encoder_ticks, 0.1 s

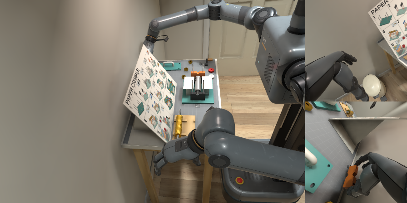R joints 63 67 -63 69 126 -54 -90, 701 -323 855, 41 1 -91, 11 99 6, 44, tips 16 5 124, 27 87 125, 6 44 69, -13 40 61. L joints -25 87 38 105 -92 68 -172, 479 426 997, 0 0 -100, -100 -1 0, 96, tips 17 13 122, 29 -106 123, 6 -107 125, -18 -107 121. Torso joints 562. Base. Camera 441 776 1609, 16 -70 -69, -99 -10 -14
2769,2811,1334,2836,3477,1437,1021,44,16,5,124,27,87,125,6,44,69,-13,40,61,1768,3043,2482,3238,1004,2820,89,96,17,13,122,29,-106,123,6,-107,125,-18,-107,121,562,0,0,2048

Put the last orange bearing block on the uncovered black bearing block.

2781,2857,1357,2893,3507,1365,988,30,18,18,123,26,73,125,6,44,67,-13,40,59,1768,3042,2483,3238,1004,2821,90,96,17,13,122,29,-106,123,6,-107,125,-18,-107,121,562,0,0,2048
